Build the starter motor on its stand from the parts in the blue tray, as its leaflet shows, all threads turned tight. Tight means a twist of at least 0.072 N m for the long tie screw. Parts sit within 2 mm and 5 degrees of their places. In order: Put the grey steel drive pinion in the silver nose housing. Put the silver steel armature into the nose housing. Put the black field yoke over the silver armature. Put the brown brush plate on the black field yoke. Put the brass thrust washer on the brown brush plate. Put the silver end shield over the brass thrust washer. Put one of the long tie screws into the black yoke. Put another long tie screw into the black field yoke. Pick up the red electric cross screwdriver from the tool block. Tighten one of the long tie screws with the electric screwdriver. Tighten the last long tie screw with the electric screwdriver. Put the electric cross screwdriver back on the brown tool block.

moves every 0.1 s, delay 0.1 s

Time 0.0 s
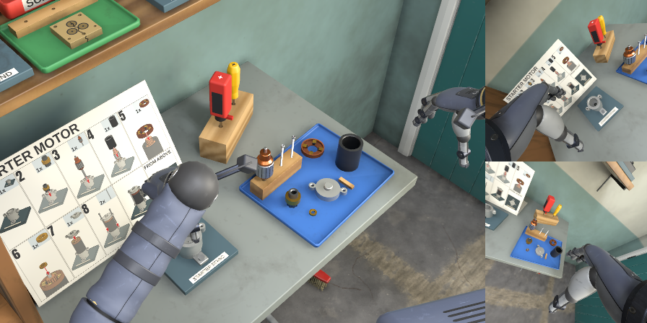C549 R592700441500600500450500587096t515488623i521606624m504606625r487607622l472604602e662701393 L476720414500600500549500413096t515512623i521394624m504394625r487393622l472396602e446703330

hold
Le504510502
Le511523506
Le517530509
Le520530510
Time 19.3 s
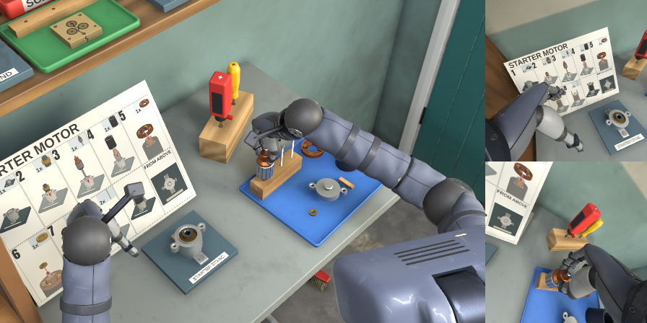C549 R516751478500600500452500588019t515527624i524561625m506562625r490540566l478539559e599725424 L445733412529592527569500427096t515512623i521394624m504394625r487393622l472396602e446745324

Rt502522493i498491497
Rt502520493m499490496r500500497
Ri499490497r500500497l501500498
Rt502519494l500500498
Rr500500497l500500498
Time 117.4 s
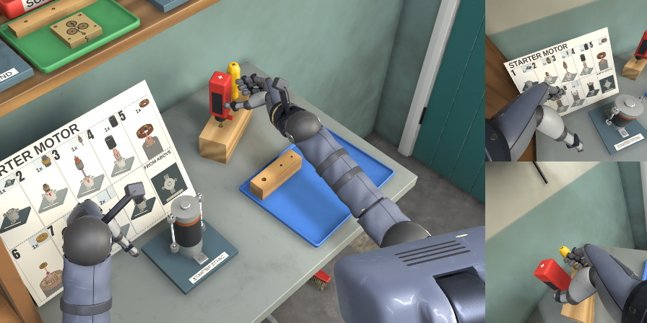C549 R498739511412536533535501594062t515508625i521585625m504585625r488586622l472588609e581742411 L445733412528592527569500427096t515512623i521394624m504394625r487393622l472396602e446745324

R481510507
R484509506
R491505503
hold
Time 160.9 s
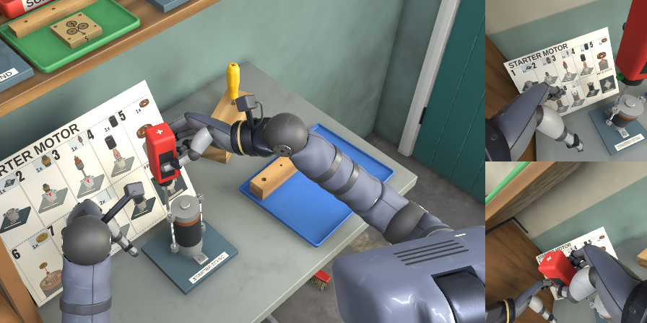C549 R468699429418539459455501589036t514519624i521570626m503571625r488572621l472564609e580733417 L444733412529592527569500427096t515512623i521394624m504394625r487393622l472396602e446745324

R506496505500502500500
R512492510500503499500
R519493515500505499500
R523496518501507500500
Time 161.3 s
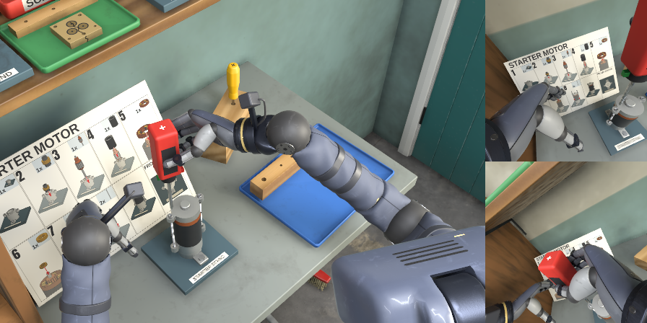C549 R470698432417540460457501590036t515519624i521570626m503571625r488571621l473564609e581732418 L444733412529592527569500427096t515512623i521394624m504394625r487393622l472396602e446745324

R524499519501507500500
R523499519501507499500
R516504513500505499500
R509508507
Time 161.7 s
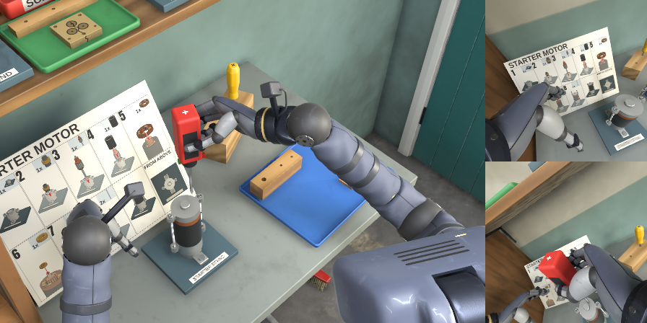C549 R480697440414541470467501594036t515519624i521570626m503571625r488571621l473564609e588733419 L445733412529592527569500427096t515512623i521394624m504394625r487393622l472396602e446745324

R503506502500501500500
hold
R500500499
Rr499497500l502502500
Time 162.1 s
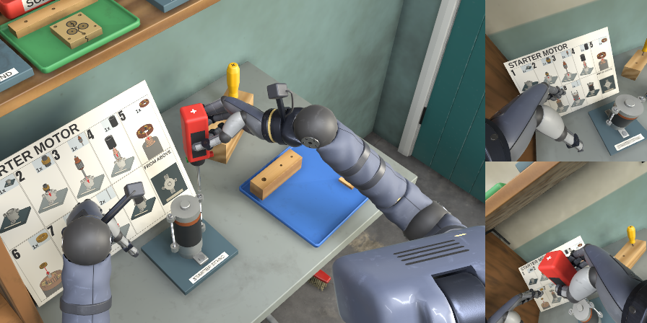C549 R482699442413541472469501595036t515519624i521570626m503571625r488571621l473564609e590734418 L444733412529592527569500427096t515512623i521394624m504394625r487393622l472396602e446745324

hold
hold
Rt502532491r500496499
hold
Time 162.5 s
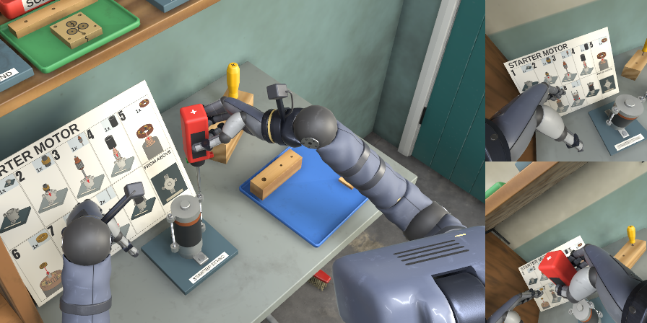C549 R482700442413541472469501595036t515519624i521570625m503570625r487571622l473565609e590735418 L444733412529592527569500427096t515512623i521394624m504394625r487393622l472396602e446745324

hold
R500500499501500501500
R500502499502500501500
Rl500501500
R501500499501500500500
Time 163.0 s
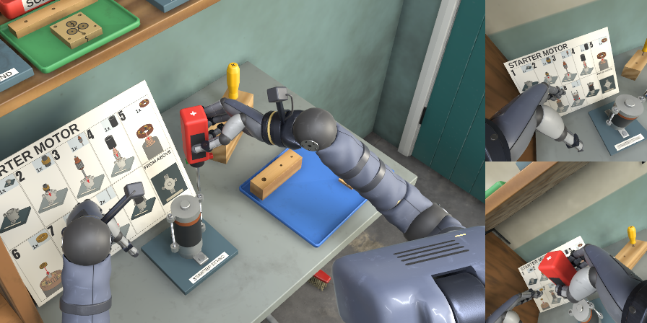C549 R482701442413541472469499595036t515519624i521570625m503570625r487571622l474565609e590735418 L444733412529592527569500427096t515512623i521394624m504394625r487393622l472396602e446745324

hold
hold
hold
R500501500
R500503499
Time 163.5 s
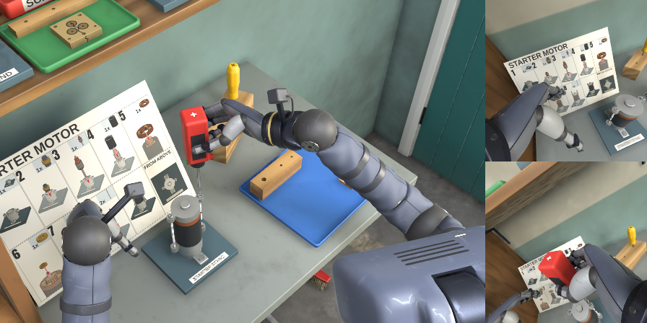C549 R482701442413541472469499595036t515519624i521570625m503570625r487571621l473566609e591736417 L444733412529592527569500427096t515512623i521394624m504394625r487393622l472396602e446745324

R500503499
Rl499500500
hold
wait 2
R500503500
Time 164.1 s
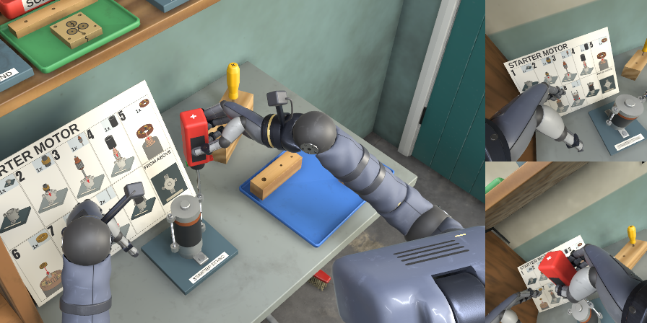C549 R481702442413541472469499595036t515519624i521570625m503570625r487571621l472566609e591736417 L444733412529592527569500427096t515512623i521394624m504394625r487393622l472396602e446745324

R500506500
R501505500
R501504500499500500500
hold
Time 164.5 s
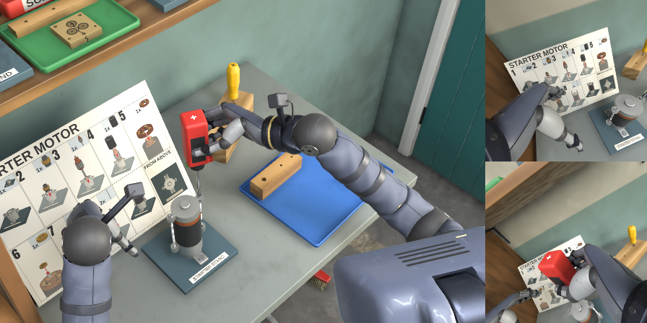C549 R482703441413540472469498595036t516519624i521570625m504570625r487571621l472566609e591737416 L445733412528592527569500427096t515512623i521394624m504394625r487393622l472396602e446745324

hold
hold
R500505500t500532491l500499500
hold
R500506500
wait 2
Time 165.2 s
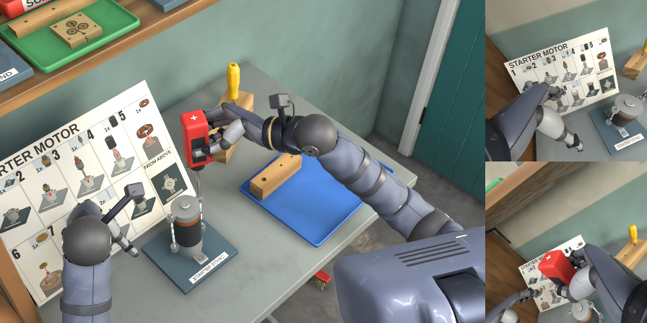C549 R482703441412539472469498595036t516519624i521570625m504570625r487571621l472565609e592737416 L445733412528592527569500427096t515512623i521394624m504394625r487393622l472396602e446745324

R499506501
hold
hold
hold
hold
hold
R500507501
Rt499532491
hold
hold
R499508501
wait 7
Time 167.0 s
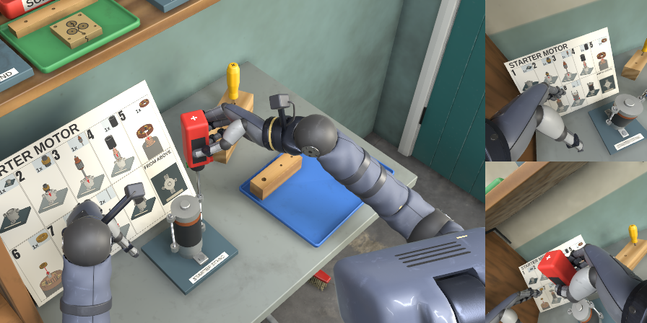C549 R482703441412539472468498595036t516519624i521570625m504570625r487571621l472565609e592738416 L445733412528592527569500427096t515512623i521394624m504394625r487393622l472396602e446745324

hold
Rt498532491i500484496m501487495
hold
hold
R499509501
hold
hold
hold
hold
R499509502
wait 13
Rt497532490l501499500
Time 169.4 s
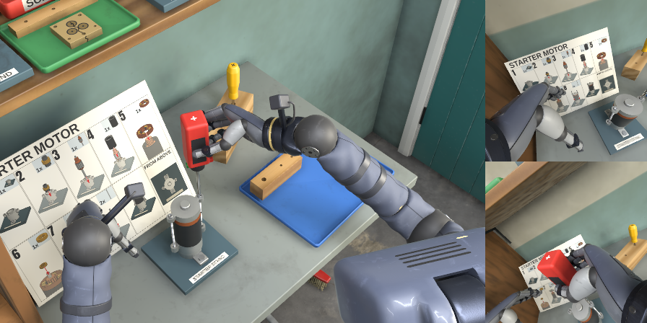C549 R482703441412539472469498595036t516519625i522570626m505570625r488571621l472565609e592738416 L445733412528592527569500427096t515512623i521394624m504394625r487393622l472396602e446745324

hold
hold
hold
hold
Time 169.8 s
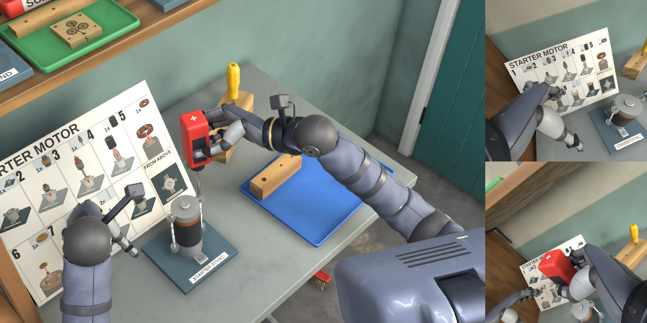C549 R482703441413539471468498595036t515520624i523571626m505571625r488573622l473565609e592738416 L445733412528592527569500427096t515512623i521394624m504394625r487393622l472396602e446745324

Rt499530492i498482495r501494499
R499509503500502498500
R499505503500500498500
R499500503500498498500
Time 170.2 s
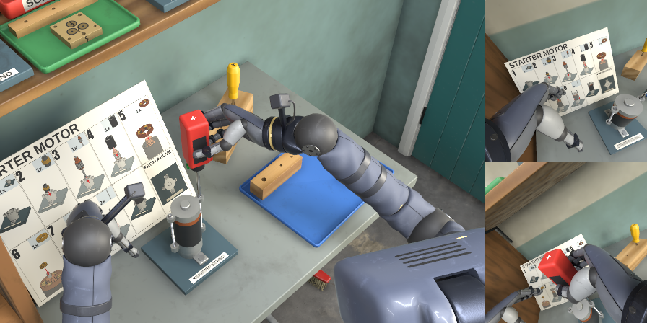C549 R482703441413539470466498594036t515520624i522571626m505572626r488573622l473565609e592737416 L445733412528592527569500427096t515512623i521394624m504394625r487393622l472396602e446745324

R499495503500497499500
R500491502500497500500
R501489502501497500500t501532491i499484495r500494499l500501500
R501487501501498501500
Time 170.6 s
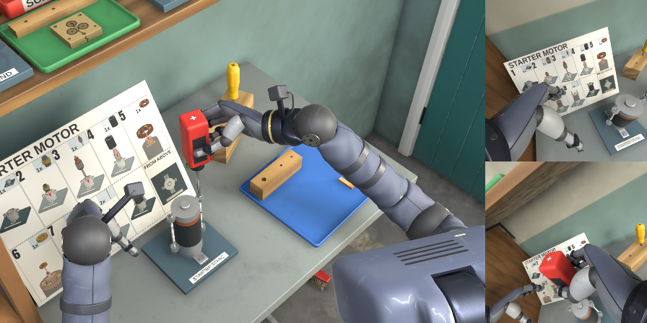C549 R481702441416541464461501592036t513519624i521570626m504570625r488571622l472564609e592735418 L444733413529592527569500427096t515512623i521394624m504394625r487393622l472396602e446745324

R501492500501499501500
Rt504533491i500486496
hold
hold
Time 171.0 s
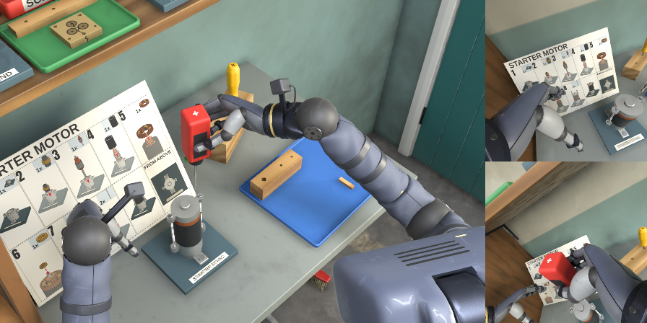C549 R481699442416540463459499591036t512518624i521569625m504570625r488571622l473565609e591733419 L445733412529592527569500427096t515512623i521394624m504394625r487393622l472396602e446745324

hold
Rt505533490l499500500
hold
hold
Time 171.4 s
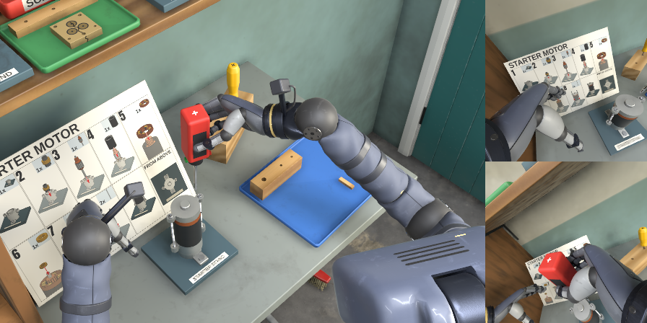C549 R481699442416540463459499591036t514518624i522569625m504570625r488571622l472565609e591733419 L445733412529592527569500427096t515512623i521394624m504394625r487393622l472396602e446745324

R501490504500501499500
R502483511500504499500
R505490526500509500500e500490506
R506505540499513500500e503497502
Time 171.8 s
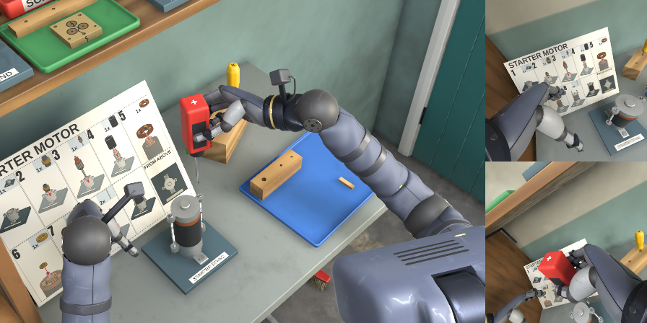C549 R482695445415540466463499593036t515519624i522570625m504570625r488570622l472565609e590731420 L444733412529592527569500427096t515512623i521394624m504394625r487393622l472396602e446745324

R508514548499516500500e502501500
R507516549499517500500
R507516549499517499500
R506515548499516499500
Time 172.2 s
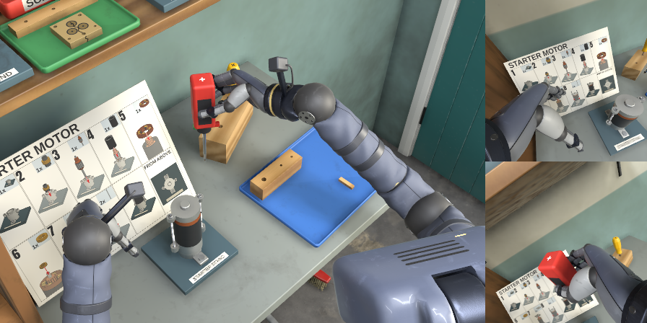C549 R484701466410540486485501599036t515519624i522570625m504570625r488570622l472565609e591731421 L445733412528592527569500427096t515512623i521394624m504394625r487393622l472396602e446745324

R506514548499517499500
R506515548500517500500
R507514548500517500500
R507515548499517500500
